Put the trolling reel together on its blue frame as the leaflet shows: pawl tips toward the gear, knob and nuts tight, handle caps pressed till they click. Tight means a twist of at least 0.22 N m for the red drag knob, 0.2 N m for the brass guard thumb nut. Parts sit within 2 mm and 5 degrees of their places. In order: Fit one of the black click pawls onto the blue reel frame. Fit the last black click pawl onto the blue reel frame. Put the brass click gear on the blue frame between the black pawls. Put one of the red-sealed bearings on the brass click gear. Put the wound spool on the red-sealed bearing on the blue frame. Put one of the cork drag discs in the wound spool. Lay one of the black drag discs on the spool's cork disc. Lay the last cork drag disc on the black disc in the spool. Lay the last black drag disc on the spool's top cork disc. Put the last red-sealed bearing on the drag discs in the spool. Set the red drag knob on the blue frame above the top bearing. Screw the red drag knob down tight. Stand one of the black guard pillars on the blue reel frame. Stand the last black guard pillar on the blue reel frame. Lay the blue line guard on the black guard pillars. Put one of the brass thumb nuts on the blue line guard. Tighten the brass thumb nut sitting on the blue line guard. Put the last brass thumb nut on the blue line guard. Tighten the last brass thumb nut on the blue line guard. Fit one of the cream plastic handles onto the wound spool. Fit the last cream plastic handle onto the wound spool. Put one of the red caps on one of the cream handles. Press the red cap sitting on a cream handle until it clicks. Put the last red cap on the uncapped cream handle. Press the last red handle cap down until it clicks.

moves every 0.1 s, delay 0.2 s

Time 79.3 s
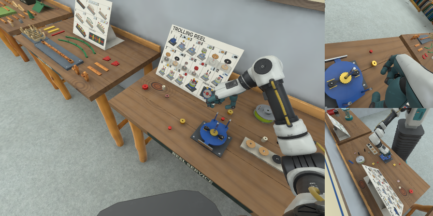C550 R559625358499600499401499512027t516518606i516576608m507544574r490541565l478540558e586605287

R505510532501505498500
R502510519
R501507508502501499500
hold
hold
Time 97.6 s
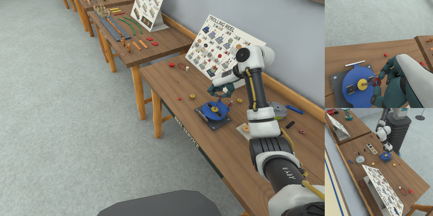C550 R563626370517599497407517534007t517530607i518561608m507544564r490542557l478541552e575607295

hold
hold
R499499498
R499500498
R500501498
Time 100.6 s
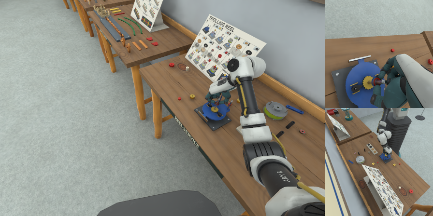C550 R563638370520598497408520534007t518531607i518562608m507544564r490542557l478541552e572611292

R499505499
R499504499
R499504498
R499504499
R499504499
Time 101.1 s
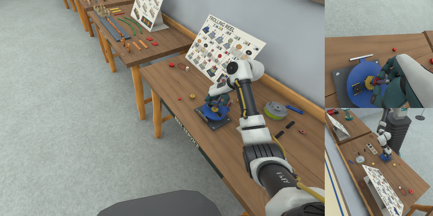C550 R563641370519598497408519534007t518531607i518562608m507544564r490542557l478541552e572611291

R499504499
R499504498501500501500
R499504498
R499504499
R499505499
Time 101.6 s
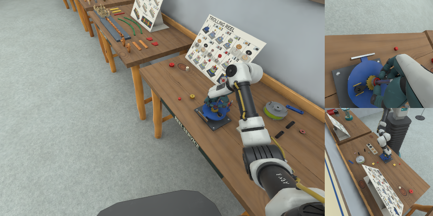C550 R563644370518598498408518534007t518531607i518562608m507544564r490542557l478541552e572612290

R499504499500500501500
hold
hold
hold
Rt500502499i501496499
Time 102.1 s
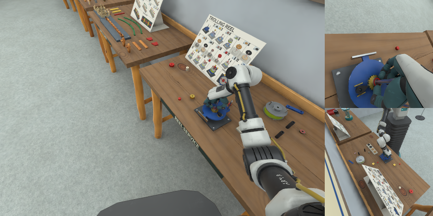C550 R563646370517599497407517534007t518531607i518562608m507544564r490542557l478541552e572612290

R499496498t500501500i500499500
R499494498t500499500i500501500
R499490499t500496501i499504500
R500479499t500494501i499506500m500500501
R500467499t499496500i499505500m500499505r500500502l501498503
R500459499t500498499m500500506r501497504l500499503
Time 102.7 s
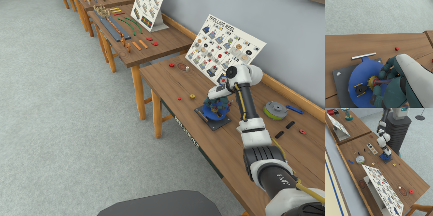C550 R563645370517598497407517534009t518529607i518563608m507544564r490542557l478541552e572612290

R499457500t500500499m500500506r500498506
R500466504t500500499m500500505r500500504l500500502
R501479510r500501503
R503495521r500500502l500500502
R504506528r500500502
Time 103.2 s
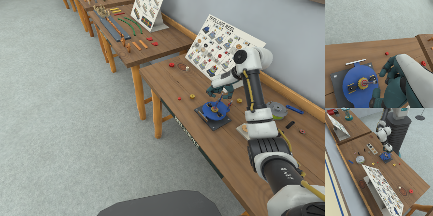C550 R564626372517599498407517534016t517525607i517568608m507544573r490540563l478540556e574605297

R503514524l500500502
R502518515r500500501l501500501
R501520506
R500518500l501499501
R499510498
